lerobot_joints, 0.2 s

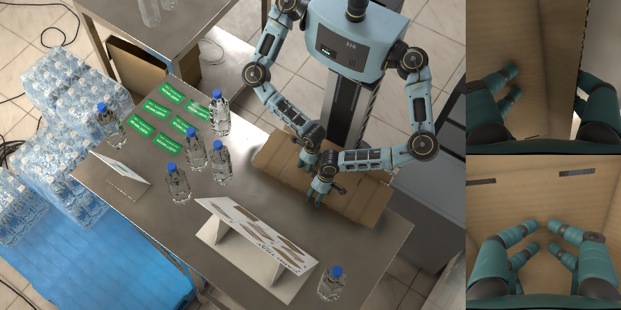R joints 58 4 -94 82 58 -81 -96, 370 66 16, 1 0 -100, -100 3 -1, 11, tips 19 -14 129, 19 13 129, -19 13 129, -19 -13 129. L joints 67 43 -98 99 -122 65 63, 469 167 23, 18 0 -98, 98 -5 18, 56, tips 19 32 131, 19 -40 129, -19 -40 129, -19 37 131. Torso joints 817. Base. Camera 1236 439 1840, -35 -31 -88, -59 81 -5
{"right_j1.pos": 58.0, "right_j2.pos": 3.7, "right_j3.pos": -93.6, "right_j4.pos": 82.4, "right_j5.pos": 58.3, "right_j6.pos": -80.8, "right_j7.pos": -96.0, "right_grip.pos": 10, "right_thumb_x.pos": 18.5, "right_thumb_y.pos": -13.7, "right_thumb_z.pos": 128.8, "right_index_x.pos": 18.6, "right_index_y.pos": 13.3, "right_index_z.pos": 128.5, "right_middle_x.pos": -18.6, "right_middle_y.pos": 13.3, "right_middle_z.pos": 128.6, "right_ring_x.pos": -18.6, "right_ring_y.pos": -13.2, "right_ring_z.pos": 128.9, "left_j1.pos": 66.7, "left_j2.pos": 43.1, "left_j3.pos": -98.2, "left_j4.pos": 99.5, "left_j5.pos": -122.1, "left_j6.pos": 64.7, "left_j7.pos": 62.7, "left_grip.pos": 50, "left_thumb_x.pos": 18.5, "left_thumb_y.pos": 32.5, "left_thumb_z.pos": 131.2, "left_index_x.pos": 18.6, "left_index_y.pos": -40.1, "left_index_z.pos": 129.4, "left_middle_x.pos": -18.6, "left_middle_y.pos": -39.7, "left_middle_z.pos": 129.3, "left_ring_x.pos": -18.6, "left_ring_y.pos": 36.8, "left_ring_z.pos": 131.2, "t1.pos": 816.9, "forward.pos": 0.0, "left.pos": 0.0, "turn_left.pos": 0.0}

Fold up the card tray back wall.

{"right_j1.pos": 58.9, "right_j2.pos": 4.2, "right_j3.pos": -92.8, "right_j4.pos": 83.8, "right_j5.pos": 59.1, "right_j6.pos": -82.2, "right_j7.pos": -95.6, "right_grip.pos": 37, "right_thumb_x.pos": 18.5, "right_thumb_y.pos": -31.1, "right_thumb_z.pos": 131.4, "right_index_x.pos": 18.6, "right_index_y.pos": 30.6, "right_index_z.pos": 131.1, "right_middle_x.pos": -18.6, "right_middle_y.pos": 30.6, "right_middle_z.pos": 131.2, "right_ring_x.pos": -18.6, "right_ring_y.pos": -30.4, "right_ring_z.pos": 131.4, "left_j1.pos": 67.0, "left_j2.pos": 43.1, "left_j3.pos": -97.6, "left_j4.pos": 98.4, "left_j5.pos": -118.4, "left_j6.pos": 66.7, "left_j7.pos": 62.0, "left_grip.pos": 39, "left_thumb_x.pos": 18.5, "left_thumb_y.pos": 29.3, "left_thumb_z.pos": 131.2, "left_index_x.pos": 18.6, "left_index_y.pos": -31.2, "left_index_z.pos": 131.4, "left_middle_x.pos": -18.6, "left_middle_y.pos": -34.4, "left_middle_z.pos": 131.3, "left_ring_x.pos": -18.6, "left_ring_y.pos": 37.7, "left_ring_z.pos": 131.6, "t1.pos": 815.7, "forward.pos": -0.1, "left.pos": 0.1, "turn_left.pos": 0.0}
